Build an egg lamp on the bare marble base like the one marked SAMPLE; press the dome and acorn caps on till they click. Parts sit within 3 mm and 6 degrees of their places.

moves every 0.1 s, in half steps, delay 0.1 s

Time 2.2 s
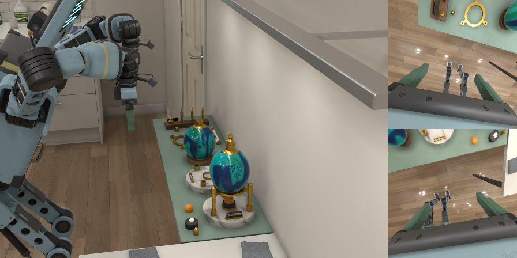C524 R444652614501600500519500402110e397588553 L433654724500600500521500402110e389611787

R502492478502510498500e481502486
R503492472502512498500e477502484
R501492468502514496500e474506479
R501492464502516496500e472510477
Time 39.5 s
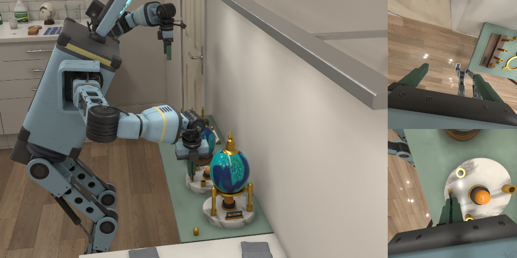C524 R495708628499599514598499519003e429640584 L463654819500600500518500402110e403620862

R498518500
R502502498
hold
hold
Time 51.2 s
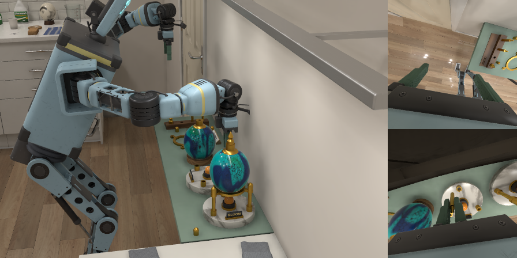C524 R527691637500600501518501402011e458637603 L464654819500600500518500402110e403620862

R504526478
hold
hold
hold
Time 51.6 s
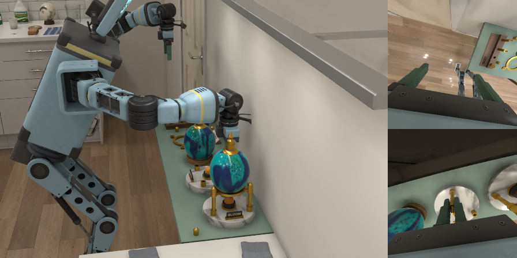C524 R528694634500600501517501402011e457638602 L464654819500600500518500402110e403620862

hold
hold
R502498502
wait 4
R498504500
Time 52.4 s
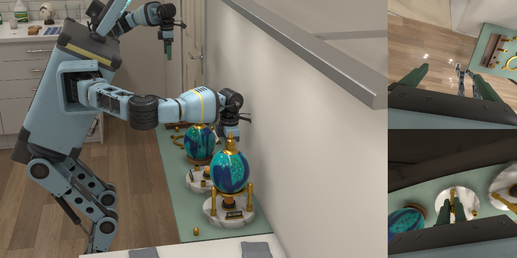C524 R528694634500600501517501402011e458638602 L464654819500600500518500402110e403620862

R498508500
R500508498
R500508498
R500508500
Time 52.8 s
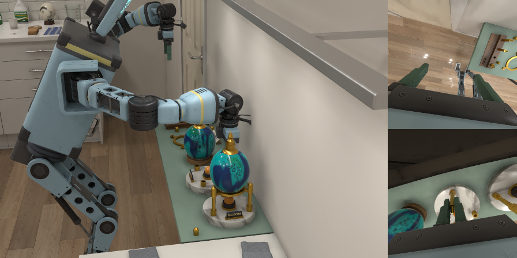C524 R528696634500600501517501402011e457639602 L464654819500600500518500402110e403620862

R500510500
R500510500
R500514500
R502514500
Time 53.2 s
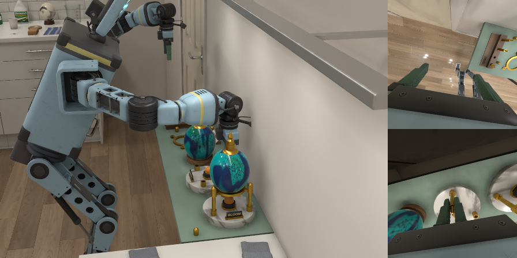C524 R528698634500600501517501402011e457639602 L463654819500600500518500402110e403620862

R500510500
R500510500
R502510500
R502510500
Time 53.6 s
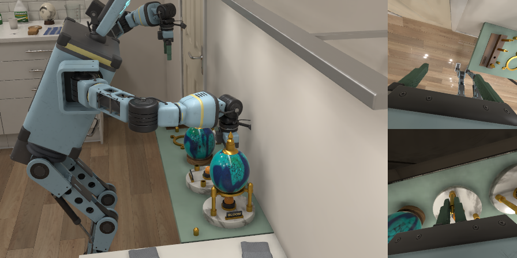C524 R528700634500600501517501402011e457640602 L463654819500600500518500402110e403620862

hold
R500504500
hold
hold
R500500500
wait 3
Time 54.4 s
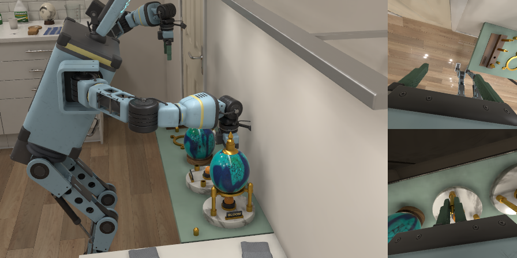C524 R528701634500600501517501402011e457640602 L463654819500600500518500402110e403620862

R500500500500500500515
hold
hold
hold
hold
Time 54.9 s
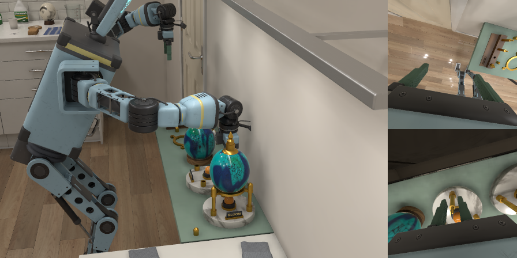C524 R528701634500600501517501402026e457640602 L464654819500600500518500402110e403620862

hold
R502486500
R502470500
R500450500
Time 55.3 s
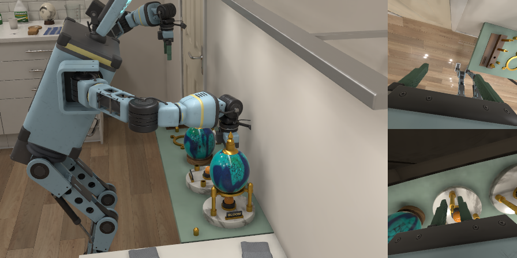C524 R528698634500600501517501402026e457640602 L464654819500600500518500402110e403620862

R497436506
R495430532
R492434564
R487452589e527478529
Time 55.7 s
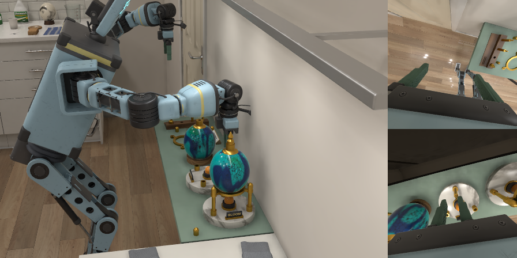C524 R527684640500600501518501402026e459635604 L463653819500600500518500402110e403620862

R486470603e531482535
R484482607e532488539
R483488611e538492548
R483492609e535494550
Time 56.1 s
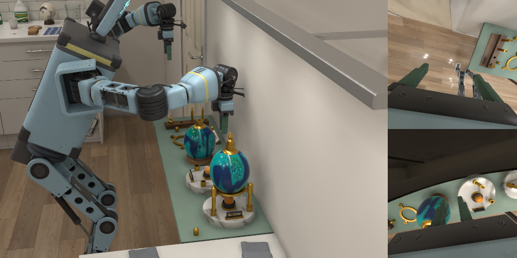C524 R523679666500600500517500402026e466632612 L463654819500600500518500402110e403620862

R481494609e537494556
R479494611e535496558
R475500608500500500500e532498559
R471506608e532498565
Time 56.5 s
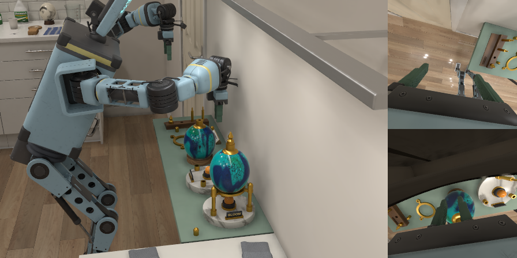C524 R518678687500600500517500402026e473632625 L463654819500600500518500402110e403620862

R470510606500500500503e526498563
R466516605
R464518603
R466516603
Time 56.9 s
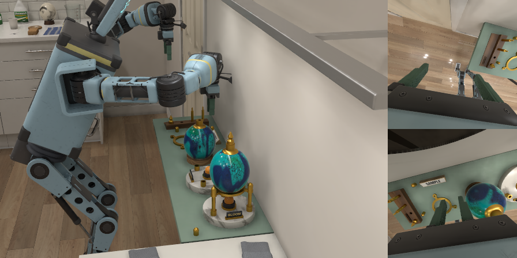C524 R510681712499600500517500402029e479632640 L464654819500600500518500402110e403620862

R466516603e517506578
R464516605e512502582
R464518603e508504585
R464518603e503506589
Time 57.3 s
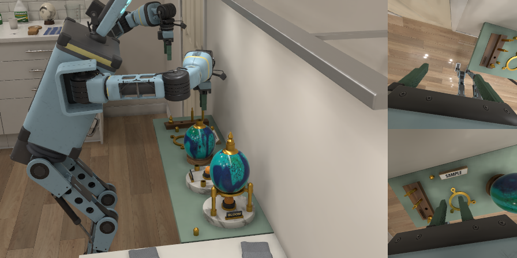C524 R504684731499600500517500402029e482633658 L464653819500600500518500402110e403620862

R464520603e499510594
R464524601e493512592
R464528599e487514591
R473530576e487516573
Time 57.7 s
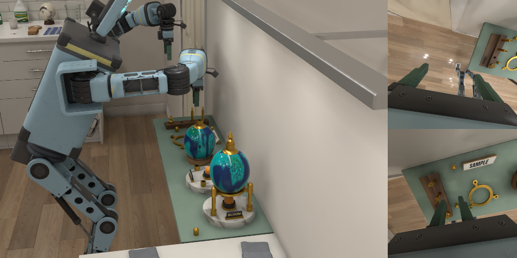C524 R496690753499600500517500402029e480635678 L463653819500600500518500402110e403620862

R481530552e488516545
R492520525
hold
hold
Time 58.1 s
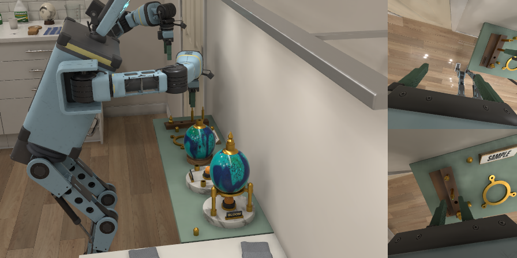C524 R493694760499600500517500402029e479638685 L464654819500600500518500402110e403620862

hold
hold
hold
R502514500
R502528500500498500500
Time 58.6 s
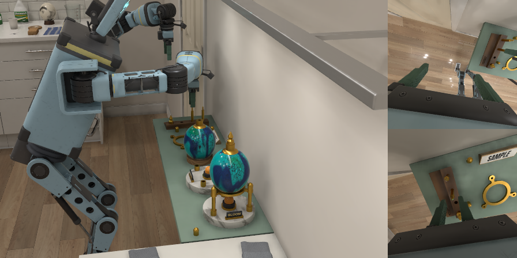C524 R493695760499600500517500402029e479638685 L463654819500600500518500402110e403620862

R500542500
R500550500
R500546500
R500534500
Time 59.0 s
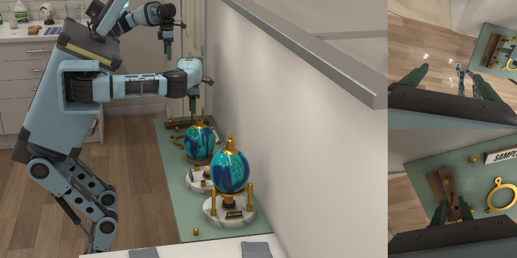C524 R493704760499600500518500402029e478644685 L464654819500600500518500402110e403620862

R500518500
hold
hold
R500500500500500500471
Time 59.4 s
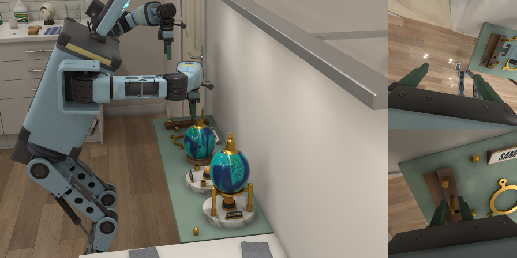C524 R493706760499600500518500402029e478645685 L463653819500600500518500402110e403620862

hold
hold
hold
hold
hold
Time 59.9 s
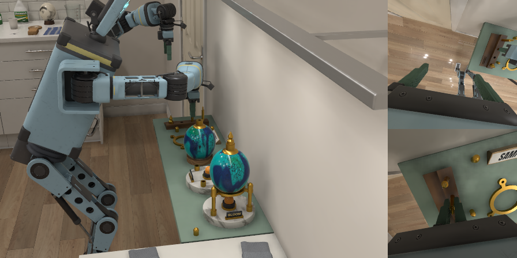C524 R493706760499600500518500402011e478645685 L464654819500600500518500402110e403620862

R500474500
R499450494e505468490
R495436469e512460463
R488442439e517466433
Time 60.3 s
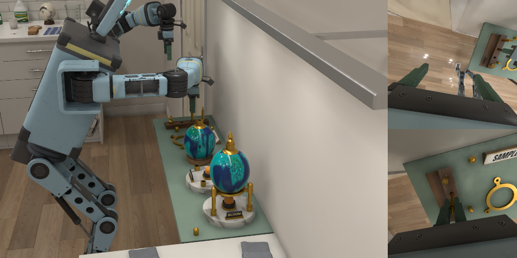C524 R493698758499600500518500402011e479640682 L463654819500600500518500402110e403620862

R482456412e517476407
R478478399e510488393
R476490393e504494392
R476496391e497498389
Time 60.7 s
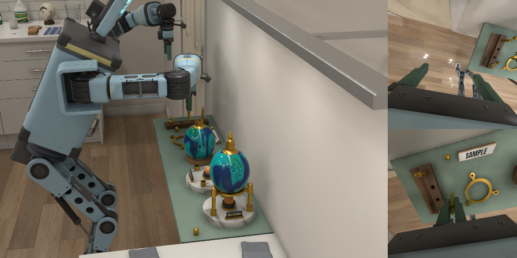C524 R489691737500600501518501402011e482636661 L464653819500600500518500402110e403620862

R476498391e490500395
R476496391e482498392
R476498391e474500391
R476498393e466500392
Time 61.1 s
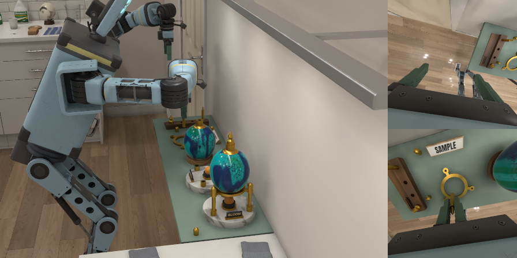C524 R484691714500600500518500402011e479636637 L464654819500600500518500402110e403620862

R476498393e458500393
R478500393e451500401
R480498392e441500400
R484496392e431500399
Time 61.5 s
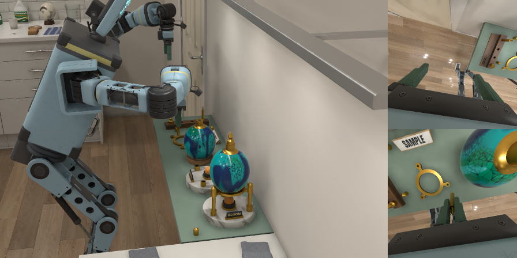C524 R479690691500600500518500402011e468636615 L464654819500600500518500402110e403620862

R492498393e427504408
R502500394e422502416
R516498393e422500430
R526498394e424500438
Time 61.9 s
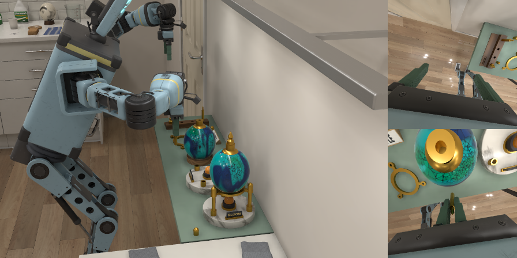C524 R480690668500600500518500402011e451636597 L463653819500600500518500402110e403620862

R536500397
R544500402
R548500404
R550500402
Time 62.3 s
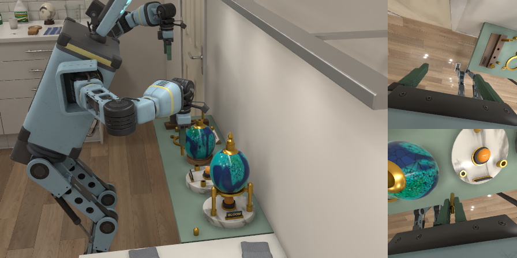C524 R489690647499600500518500402011e439637588 L463654819500600500518500402110e403620862

R552500403500500500500
R552502403
R550508404
R547514410
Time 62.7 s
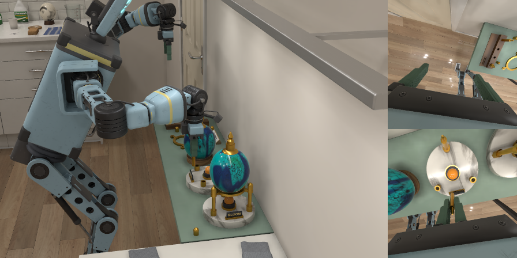C524 R499691626499600501518501402011e434638586 L464654819500600500518500402110e403620862

R539520429
R527524450
R514518475
hold
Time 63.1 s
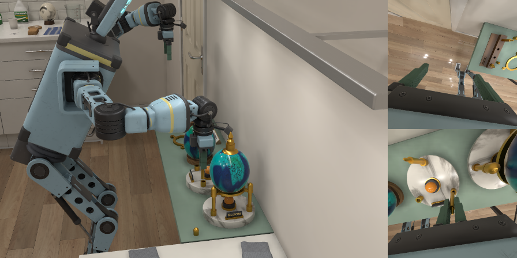C524 R505695614499600501518501402011e434639586 L464654819500600500518500402110e403620862

hold
hold
hold
R500502500
R500506500
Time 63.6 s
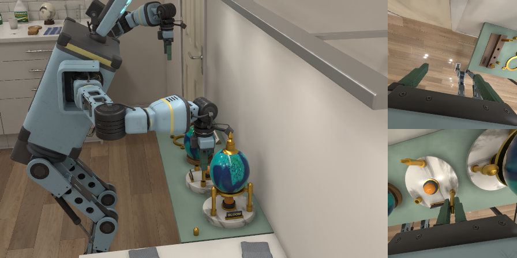C524 R506696614500600500518500402011e434639586 L464654819500600500518500402110e403620862

R500510500
R500512502
R500510500
R500510500500500500500
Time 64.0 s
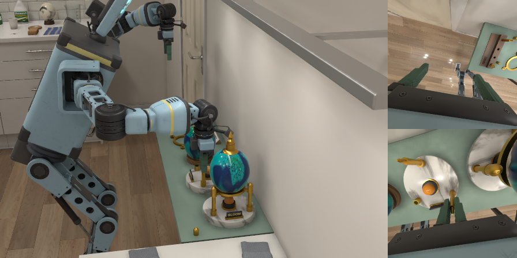C524 R505698614499600500518500402011e434639586 L463654819500600500518500402110e403620862

R500510500e502494500
R500510500
R500510500
R500512500
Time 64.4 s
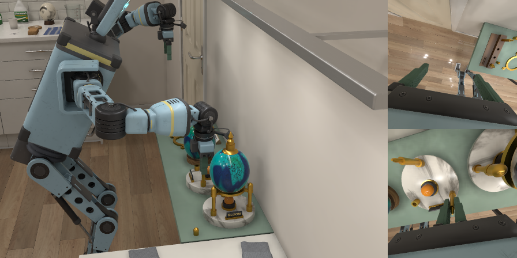C524 R505700614499600500518500402011e434639586 L463654819500600500518500402110e403620862

R500510500
R500508500
R500506500
hold
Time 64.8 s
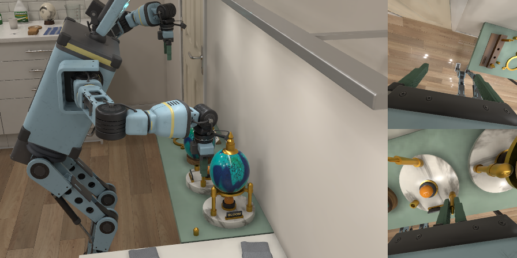C524 R505701614500600500518500402011e435639586 L463653819500600500518500402110e403620862

hold
R500500500
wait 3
R500500500500500500515
hold
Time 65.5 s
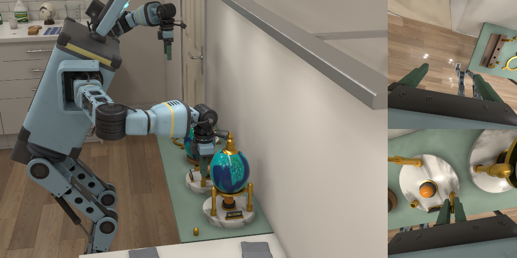C524 R505701614499600500518500402025e435639586 L463654819500600500518500402110e403620862

R500502500
hold
hold
hold
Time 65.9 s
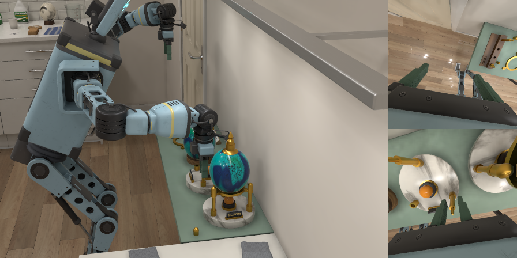C524 R505701614499600500518500402026e435639586 L463654819500600500518500402110e403620862

hold
hold
hold
hold
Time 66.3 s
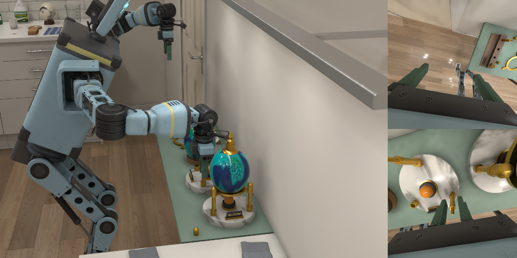C524 R505701614499600500518500402026e435639586 L464654819500600500518500402110e403620862

hold
R500486500
R500470500
R500450500
R500436504
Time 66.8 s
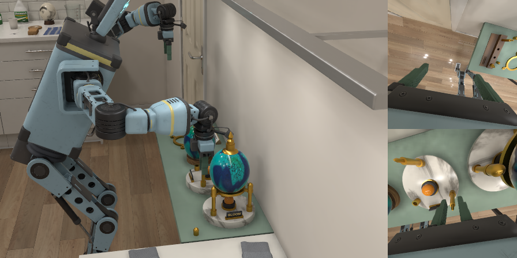C524 R505695614499600500518500402026e434638586 L464654819500600500518500402110e403620862

R501426528
R502426559
R502440583
R501456597
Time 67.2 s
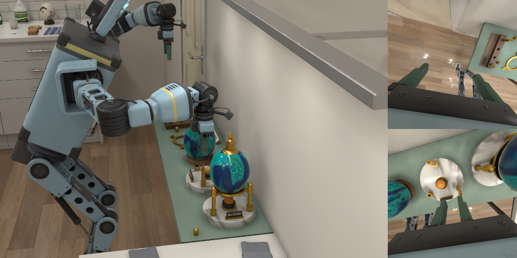C524 R506680625499600500518500402026e439636588 L463654819500600500518500402110e403620862

R502464605e551480531
R502468607
R502470607
R502474607
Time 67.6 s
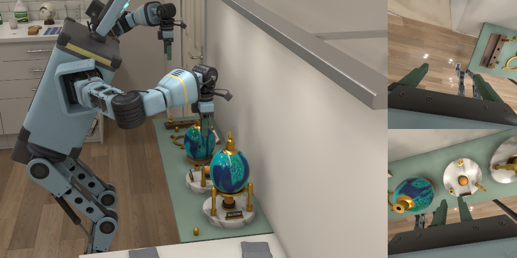C524 R506673651499600500518500402026e451632596 L463654819500600500518500402110e403620862

R502476607
R501480609
R501486609e556484564
R501494609e552482567
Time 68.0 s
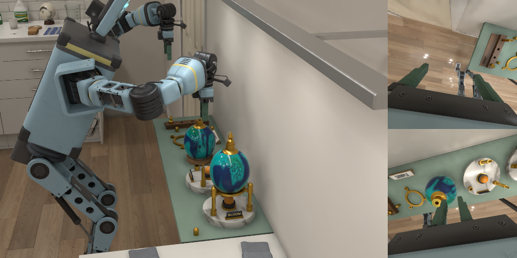C524 R506669671499600500518500402026e463629609 L464654819500600500518500402110e403620862

R501502609
R499508610
R499520608
R502522607500500498503
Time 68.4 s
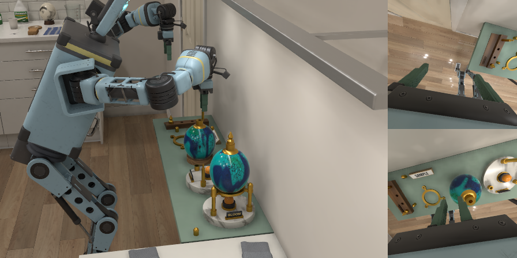C524 R506671697499600500518500402027e474628626 L464654819500600500518500402110e403620862

R500526604e534500586
R498528604
R500528606
R500530604
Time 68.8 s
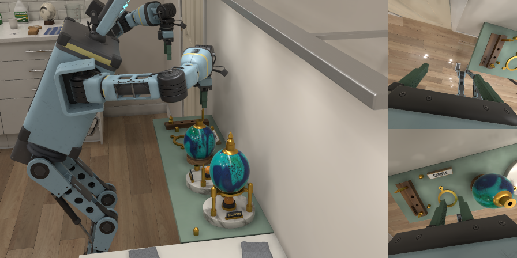C524 R506677720499600500518500402029e480630645 L463654819500600500518500402110e403620862

R500528606
R500528604e507508597
R498530606e500506602
R498530604
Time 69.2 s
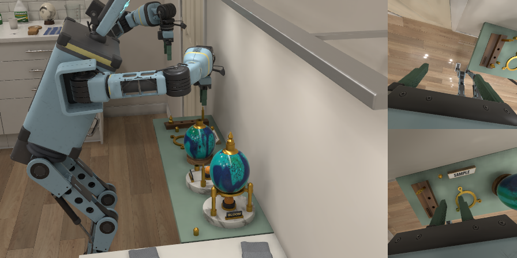C524 R505683740499600500518500402029e482632667 L463654819500600500518500402110e403620862

R500534604
R501540597
R501538576
R501534550
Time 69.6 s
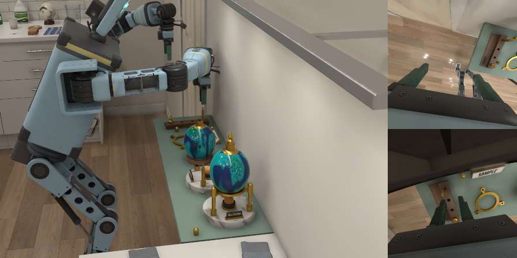C524 R505691760499600500518500402029e478637688 L464654819500600500518500402110e403620862

R502522524
hold
hold
hold
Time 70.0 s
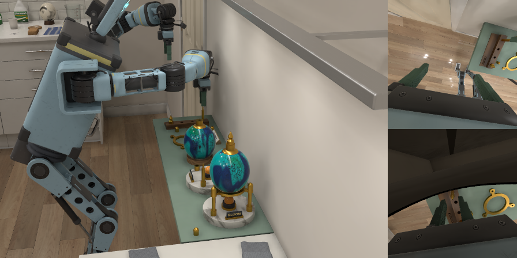C524 R505693763499600500518500402029e476638692 L464653819500600500518500402110e403620862

R502514500500502500500
R502528500
R500542500e498516498
R500550500
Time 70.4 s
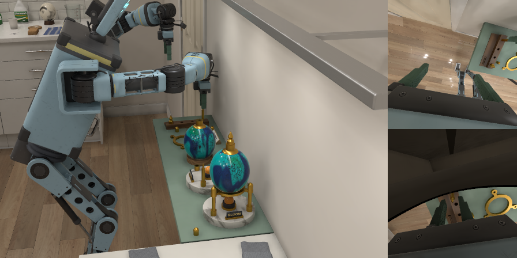C524 R506699763499600500517500402029e476641692 L464654819500600500518500402110e403620862

R500546500
R500534500
R502518500
hold
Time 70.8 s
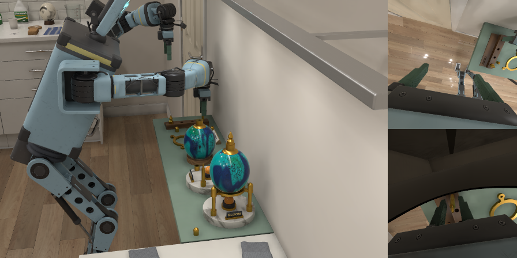C524 R506706763499600500517500402029e476645693 L464654819500600500518500402110e403620862

hold
R500498500500500500471
hold
hold
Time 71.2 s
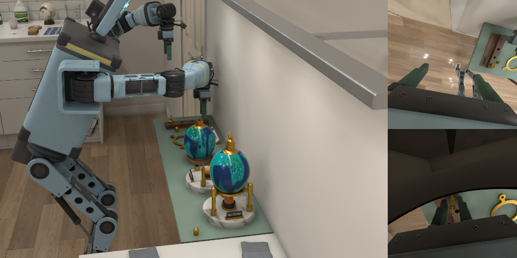C524 R506706763499600500517500402011e476645693 L463654819500600500518500402110e403620862

hold
hold
hold
R500476500
R499450494
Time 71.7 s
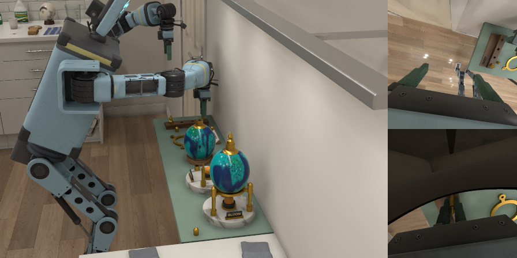C524 R506705763499600500517500402011e476644693 L464654819500600500518500402110e403620862

R489436469
R476440439e526464420
R468456413e527470392
R464478400e520484381
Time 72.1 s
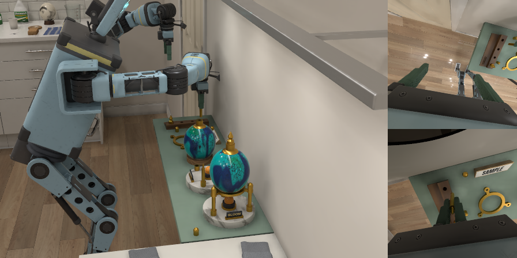C524 R502693752500600500517500402011e480637678 L464653819500600500518500402110e403620862

R460492396500500502500e512494381
R460494396e503496386
R462496396e495498389
R462496396e488498394
